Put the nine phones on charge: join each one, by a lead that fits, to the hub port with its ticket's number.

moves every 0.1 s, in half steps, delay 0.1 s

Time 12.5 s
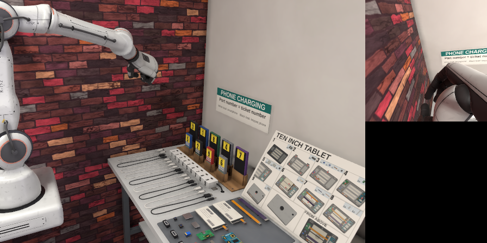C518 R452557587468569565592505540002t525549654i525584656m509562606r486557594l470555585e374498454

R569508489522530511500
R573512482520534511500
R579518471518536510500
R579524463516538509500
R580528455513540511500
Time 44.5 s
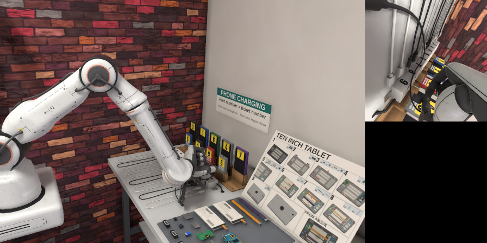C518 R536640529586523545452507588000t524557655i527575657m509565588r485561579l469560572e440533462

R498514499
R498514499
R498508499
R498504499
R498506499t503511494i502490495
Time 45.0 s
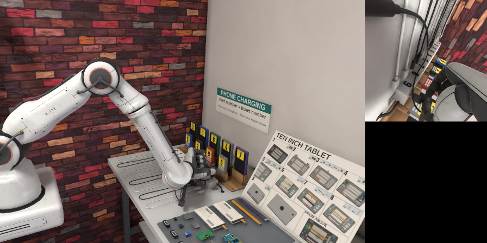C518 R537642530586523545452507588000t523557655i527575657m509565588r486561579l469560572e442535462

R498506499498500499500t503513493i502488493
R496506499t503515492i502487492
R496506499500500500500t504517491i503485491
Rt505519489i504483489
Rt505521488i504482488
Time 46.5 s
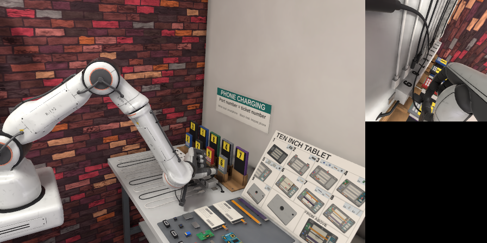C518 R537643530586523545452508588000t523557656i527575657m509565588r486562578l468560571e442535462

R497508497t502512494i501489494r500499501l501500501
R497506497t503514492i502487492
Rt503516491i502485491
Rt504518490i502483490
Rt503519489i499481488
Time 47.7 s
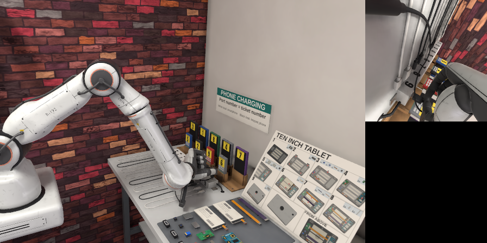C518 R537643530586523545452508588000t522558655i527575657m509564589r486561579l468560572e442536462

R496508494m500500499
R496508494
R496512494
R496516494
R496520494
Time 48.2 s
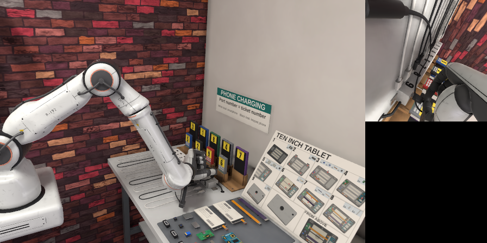C518 R537644530586522545452508587000t521558655i526575657m510564589r486561579l468560572e442536462

R495524496
R493526496
R495524496
R495526496
hold
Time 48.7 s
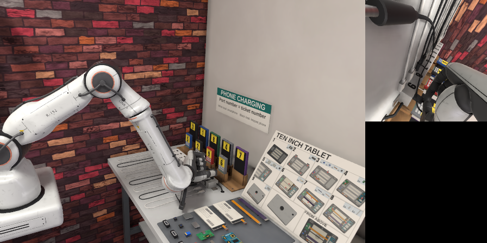C518 R537645529587521545452508587000t521558655i526575657m510564589r486561579l468560572e443537462

hold
R497512497499500502500
R498500499500500500500
R500498500t507521486i505480485m500500503r500499502l501499502
Rt504503495i501497495m499498509r500497509l502497507
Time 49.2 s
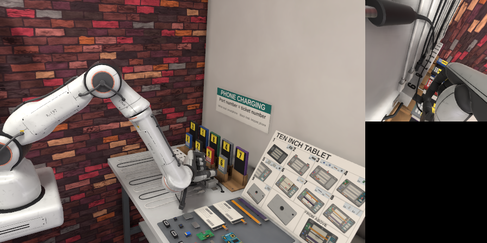C518 R537645529586522545452508587000t521558655i526575657m510564589r486561580l469560572e443537462

R499498497t503490500i499509499m499499514r500498507l502495508
Rt503488500i499511500m499499511r500498510l501498509
Rt502489502i498511502m500500507r500499507l500499505
Ri499504501m500500503r500498504l500500504
Rt500497500m500500502r500500502
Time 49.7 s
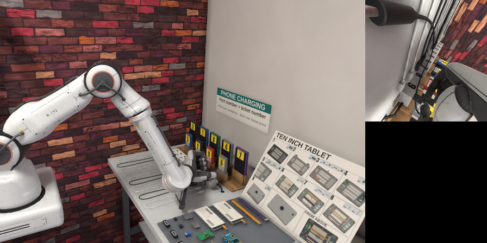C518 R537645529586521545452508587006t525547655i525587656m509562604r486557593l470555583e443537462

Ri500499500r500500501
Rt500499500
hold
Rt500501501
hold
R494496498
R477486488
R456476475500498500500
R439470461502490507500t500501500
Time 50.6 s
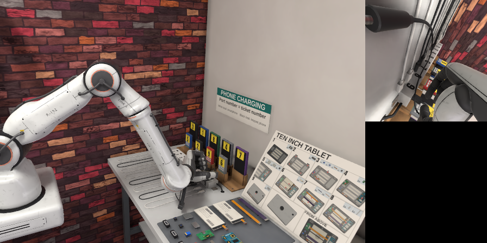C518 R535644528586522545452508587006t525546655i525587657m509561605r486557594l470555585e442535462

R431470452503480516500
R435468449501466521500
R442468452496454524500
R455468456486450523500
R469470465477450518500
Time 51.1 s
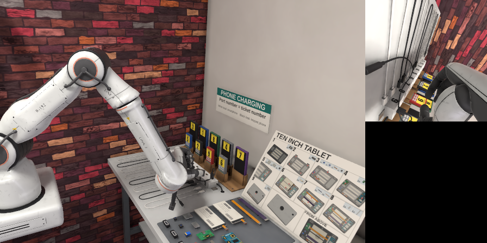C518 R517636517570532564433500574006t525547655i525587657m509561605r486557594l470555585e436527451

R477470474468452513500
R478474476463454511500
R481480481460460508500
R485488482458462507500
R485498487454464506500
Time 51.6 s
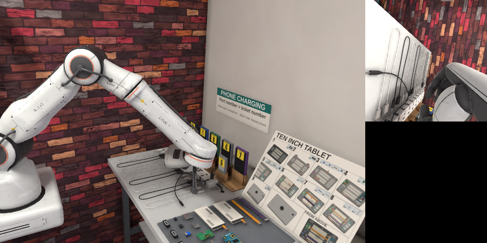C518 R508631510535559573408506539006t525547655i525587657m509561605r486557594l470555585e435525451

R489508488452468505500t499502500i500497500
R490516492450472505500t500505498i501495498m500500499r500500499l500501499
R492522493448472504500t500502500i500498500m500500501r499500500l500501500
R493530496446474503500t501506497i501494497m500500499r500500498l500500499
R493532496447476502500t500499501i500500501m500501501r500500501l501500500
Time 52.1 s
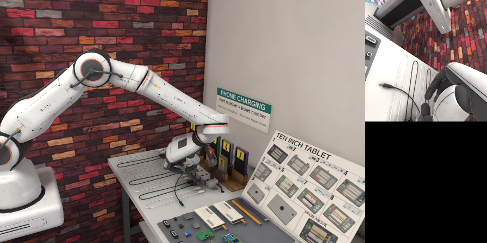C518 R504635506512587547401511506000t524551654i526584656m509561604r486557593l469556584e438529461

R493534496446478497500r500500501
R493532496445478495500r500500501
R493532496445478495500
R493532496446480493500
R493532496446480491500
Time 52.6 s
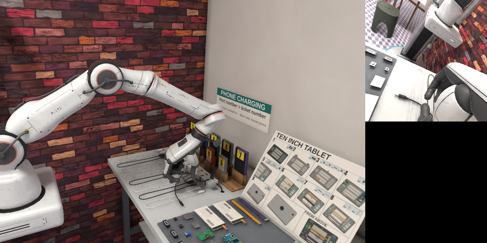C518 R503645502508600503402508480002t524550655i526584657m509562605r486557594l470556584e440539477

R493534496449480490500
R493544496457482490500
R495548496469486492500
R497532497483492494500
hold
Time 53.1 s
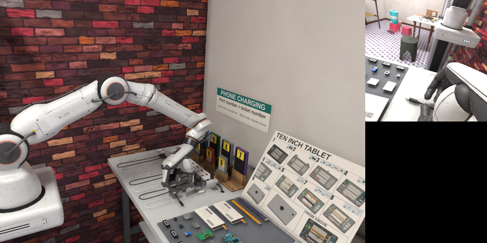C518 R502656499517592464408503462002t524550655i526584657m509562605r486557594l470556584e441551491

R498498499
hold
hold
hold
R504514470500496500500t500497500i499503500
R508528444500492500500
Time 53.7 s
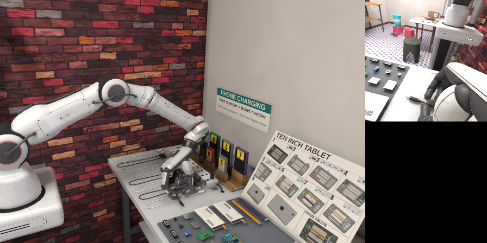C518 R502657499519591462408503461002t524550655i526584657m509562605r486557594l470556584e440552492

R504532455
R501526485
R498514499
R496512499t499503500i500498500
Rt499505501i500496501
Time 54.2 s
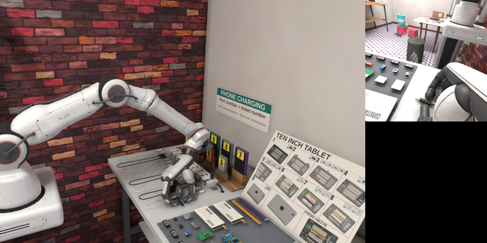C518 R503663491520591463410503457005t525547654i525586656m509562605r486557594l470556584e442552490

hold
Rt499503501i500497501
Rt499502500i500496501
Rt499502500
Rt499502500i500496501
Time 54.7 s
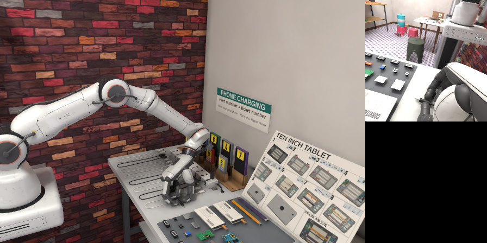C518 R503663491520591463410503457000t525553654i526581656m509562605r486557594l470556584e442552490

Rt499503501i500496501
Rt499498501i500501501
Rt499502499i500498499m500500499r500500498l500500499
Rm500500497r500500497l500500498
Ri500497500m500500496r500501496l500500497
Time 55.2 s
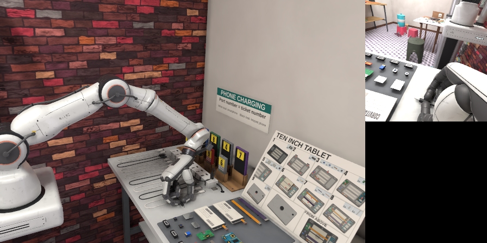C518 R503663491520591463410503457000t525554654i526580655m509562605r486557593l470556584e442552490

Rm500500496
hold
hold
R499504497
R499496497
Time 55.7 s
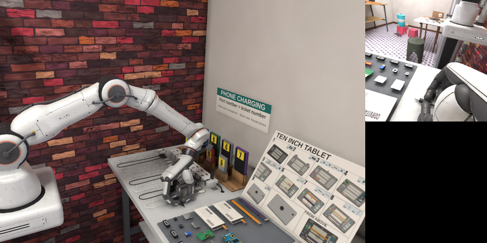C518 R503663491520591463410503457000t525554653i526579655m509562600r486558590l470556581e442552490

R499488497
R498476499t500503499r500500499l500501499
R498466499t501504499i501497499m500500499r500500498l500501498
R498462499m500500496r500501496l501501497
R499474497t501505499i501495498m500500496r500501496l501501497
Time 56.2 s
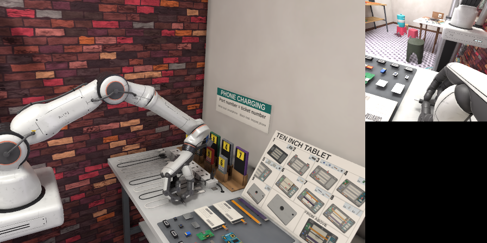C518 R503657491520591463410503457000t525555654i526579656m509562599r486558588l469557580e441549489

R499490497t501505498m500500496r500501496l501501497
Rt501506497i501494497m500500496r499501496l500501497
Rt501507497i501493497m500500496r499501496l500501497
R500492500503502499500m500501496l500501497
R505464504520510498500m500501497r500501497
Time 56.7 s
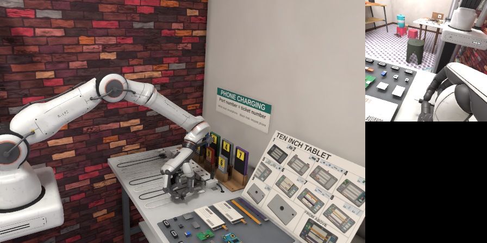C518 R503655491520591463410503458000t525555655i526579657m509562592r486559582l469559575e440548489

R511432506541520497500i501493496m500501498r500502498
R515416505550526495500t501509496i501491495l500500499
R515414507552526496500t502510495i502490494
R514414509552524494500t502511494i502489494
R514412509553524492500t502512494
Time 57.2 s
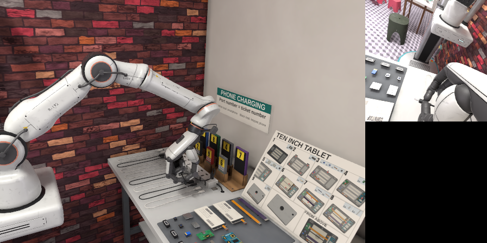C518 R507635495521598500404521483000t525555655i526578657m509564590r486561580l469559573e434529473

R514414509552524490500i502488493m500500501r500500501l501500501
R515418513552522490500t502513493
R513428519552522490500t502514493
R513444525551522492500i503487493
R510460533553522492500t503515492i503486492
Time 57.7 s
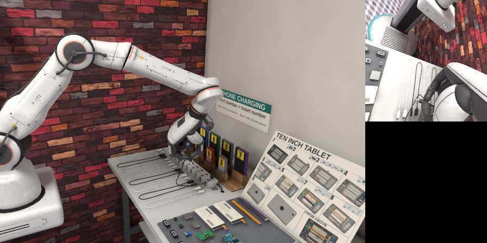C518 R511616501533588535406531513000t525555655i526578657m509564591r486561581l469559573e425517461

R510470541553524492500
R507482549552526494500m500500499r499500499l500500499
R507492557552528496500
R507504563549530497500
R507512570547532497500
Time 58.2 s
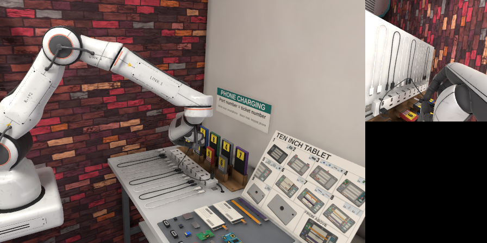C518 R515609518551560561416519552000t525555655i527578657m509564590r485561580l468559573e420513455

R505516580544536495500
R507520589540540494500
R507522595532542494500
R506522597523542493500
R516524594517540493500
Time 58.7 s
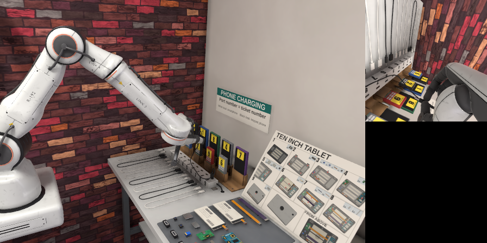C518 R519612540573539556439502579000t525555655i527578657m509564590r485561580l468559573e420513460

R530528583511534491500
R543526567507526492500
R551524550504518493500
R550522535502512494500
R544524527501508496500
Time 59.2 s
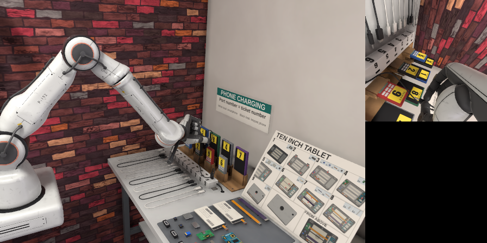C518 R531619557588531537461498592000t525555655i527578657m509564590r485561580l468559573e424519473

R528516518
hold
R498500499m500501499r500501499
Rt502511495i501491495
Rt501507497i500494497l501501499
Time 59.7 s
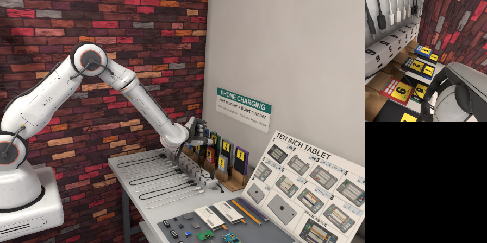C518 R537622560589530535464499593000t525555655i527578657m509564589r485561580l468559573e428524476

hold
Rl501500500
hold
R499502502501500496500
R501510503503500490500
R500514500503500490500
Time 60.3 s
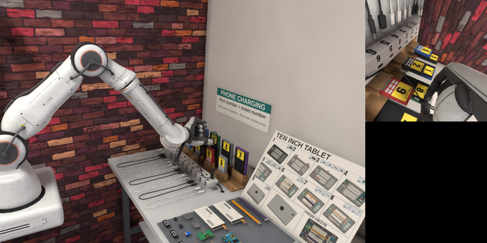C518 R537622561589529535464499593000t525555655i526578657m509565589r485561579l469560572e428525477

R499510497
R499504497
R498504499
Rt502509496i501493496
R499504497t503510495i502491495
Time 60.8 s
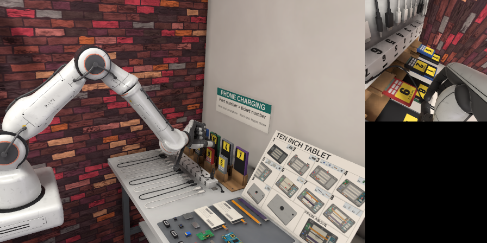C518 R537624561590524535464499593000t525555655i526578657m509565589r485561579l469560572e430527478

Rt503512494i502490494
Rt502513493i502488493
Rt502515492i503487492
Ri503486492
R498498499
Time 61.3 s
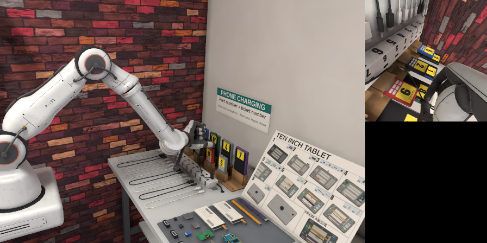C518 R537624561590524535464499593000t526555655i526578657m509565589r485561579l469560572e430527478

R498492499t501512494i501489494
R498490499t501508496i501493496
R500492500t501507496i501494496
R502498501
R500502500
